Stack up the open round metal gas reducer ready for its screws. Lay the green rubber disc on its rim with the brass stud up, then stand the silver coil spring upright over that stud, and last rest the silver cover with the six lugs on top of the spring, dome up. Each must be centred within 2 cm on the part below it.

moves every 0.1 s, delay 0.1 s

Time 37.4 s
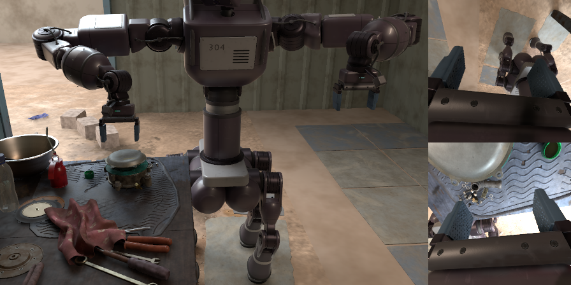C522 R423621548502598481400500491090e356553608 L602591543500600499400500491094e658544609

R456501475506500501500
R460516478506500501500
R473534485506500501500
R487547493506500501500
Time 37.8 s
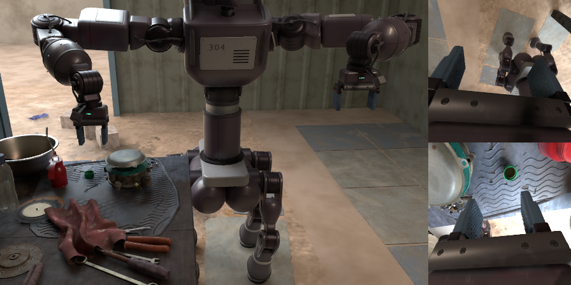C522 R405620537501600491400500491051e356547608 L602591543500600499400500491094e658544609

R497550499506500501500
R500544501505500501500
R500533501
R501523501
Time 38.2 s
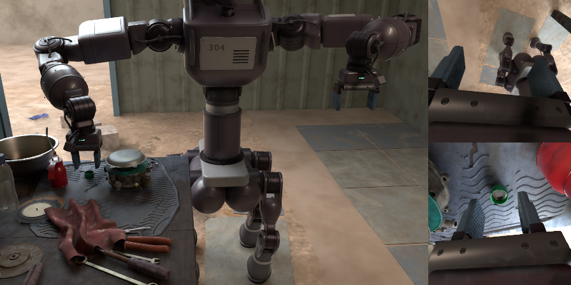C522 R402639535500600499400500491050e358566605 L602591543500600499400500491094e658544609

R501511500500500500500
R500504500
hold
hold
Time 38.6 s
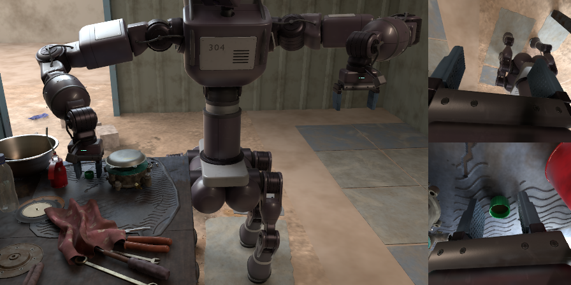C522 R402645535500600500400500491050e359571605 L602591543500600499400500491094e658544609

R500500500500500500497
R500500500500500500496
hold
hold
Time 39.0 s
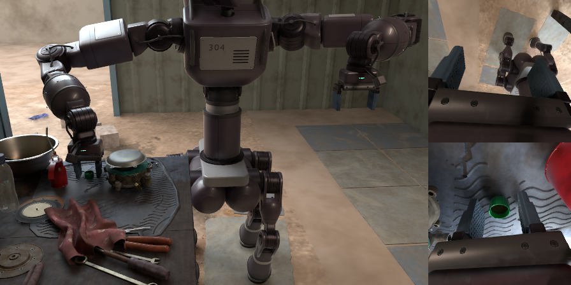C522 R402645535500600500400500491050e359571605 L602591543500600499400500491094e658544609

R500500500500500500497
hold
R500500500500500500497
hold
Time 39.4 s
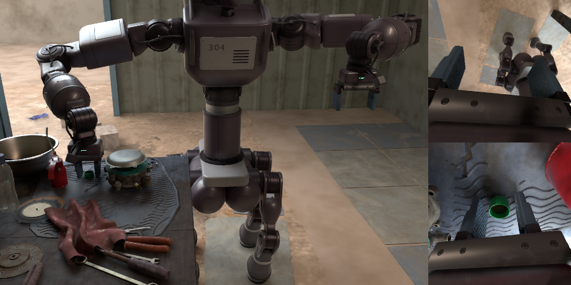C522 R402645535500600500400500491043e359571605 L602591543500600499400500491094e658544609

R500500500500500500497
hold
R500500500500500500497
hold
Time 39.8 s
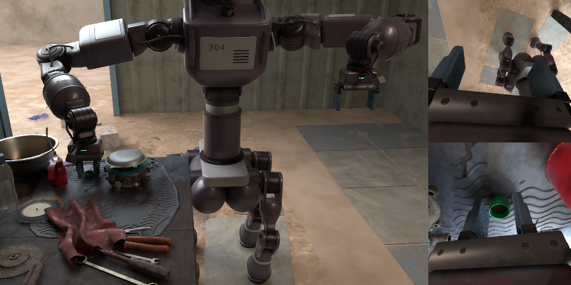C522 R402645535500600500400500491037e359571605 L602591543500600499400500491094e658544609

R500500500500500500497
hold
R500500500500500500497
hold
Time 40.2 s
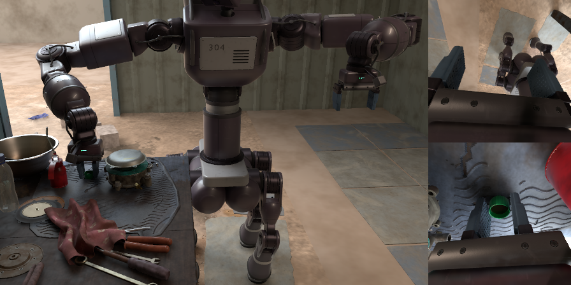C522 R402645535500600500400500491031e359571605 L602591543500600499400500491094e658544609

R500500500500500500497
hold
R500499501
R498497506
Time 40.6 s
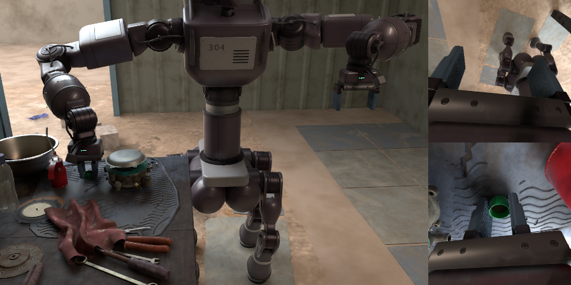C522 R402645535500600500400500491027e359571605 L602591543500600499400500491094e658544609

R496496512
R493497520
R491500526
R490501528
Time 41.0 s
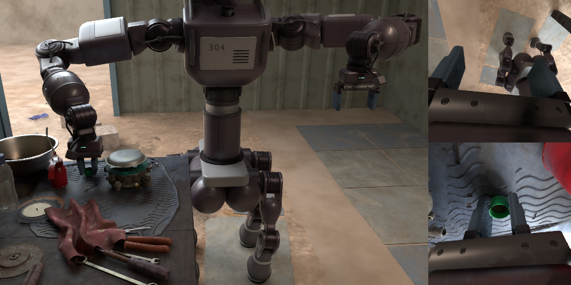C522 R400644540500600500400500491027e357566608 L602591543500600499400500491094e658544609

R490501527
R493501520
R495502513500500500523
R498502506
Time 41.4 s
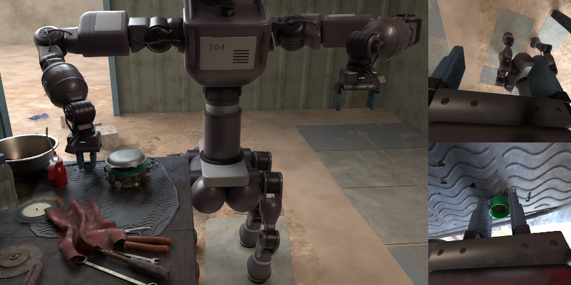C522 R396645550500600500400500490027e355556614 L602591543500600499400500491094e658544609

hold
hold
hold
hold
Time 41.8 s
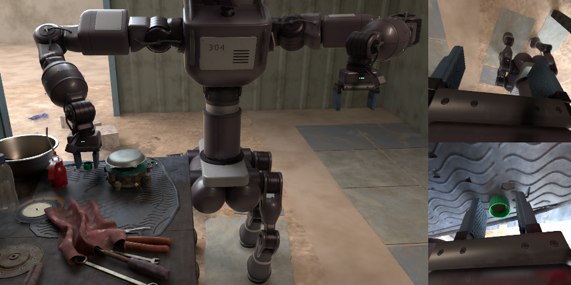C522 R396645552500600500400500490050e355555614 L602591543500600499400500491094e658544609

hold
hold
hold
hold
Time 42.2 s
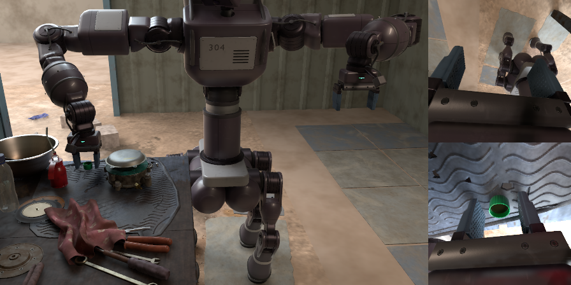C522 R396645552500600500400500490050e355555614 L602591543500600499400500491094e658544609

R500492500
R500483501
R499472502
R499467503
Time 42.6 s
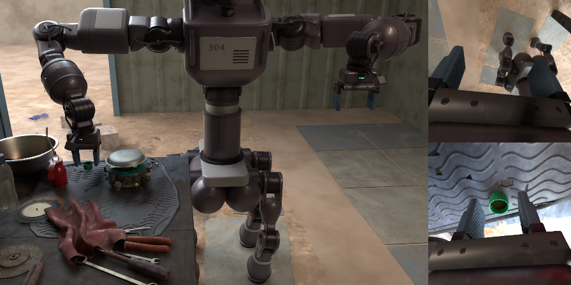C522 R396642552500600500400500491050e355551614 L602591543500600499400500491094e658544609

R499471503e514434480
R501479503e523433470
R501483502e530435466
R500484502e530446472
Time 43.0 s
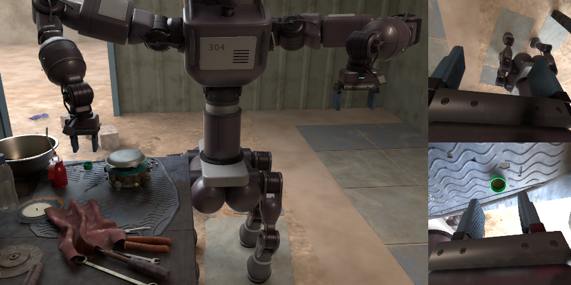C522 R395631553500600500400500490050e360526606 L602591543500600499400500491094e658544609

R499483503
R499481504500500500540
R500475505500500500540
R500470506500500500540
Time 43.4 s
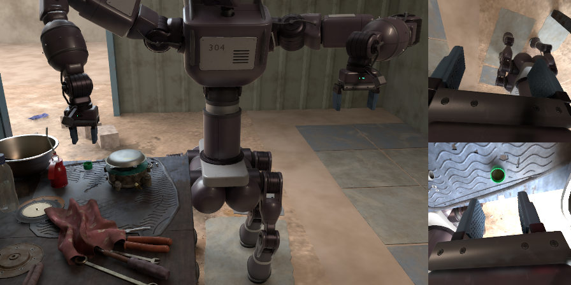C522 R395624554500600500400500490050e371507598 L602591543500600499400500491094e658544609

R500473506500500500540
R499482505501500500540
R499492502501500500528
hold
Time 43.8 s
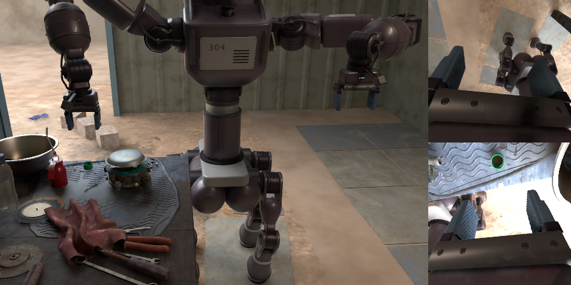C522 R395613557500600500400500491080e378495601 L602591543500600499400500491094e658544609

hold
hold
hold
hold
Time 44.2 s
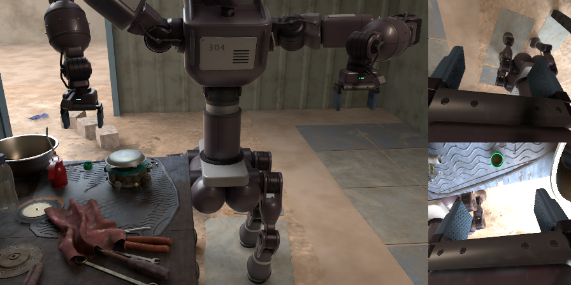C522 R395613557500600500400500491094e379494601 L602591543500600499400500491094e658544609

hold
hold
hold
hold
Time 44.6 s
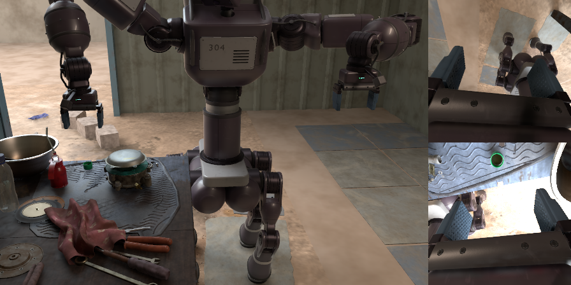C522 R395613557499600500400499491094e379494601 L602591543500600499400500491094e658544609

hold
hold
hold
hold
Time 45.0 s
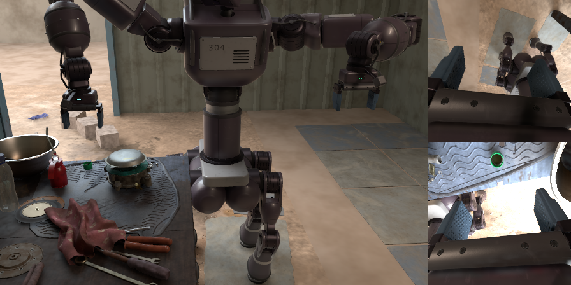C522 R395613557499600500400499491094e379494601 L602591543500600499400500491094e658544609

hold
hold
hold
hold
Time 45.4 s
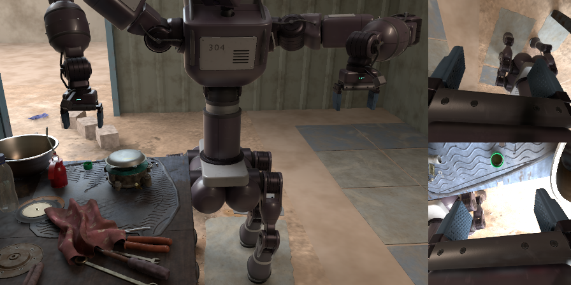C522 R395613557499600500400499491094e379494601 L602591543500600499400500491094e658544609

hold
hold
hold
hold
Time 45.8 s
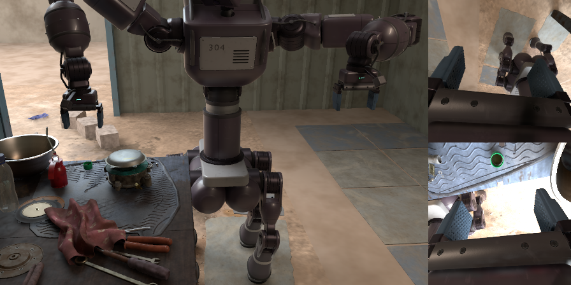C522 R395613557499600500400499491094e379494601 L602591543500600499400500491094e658544609

done
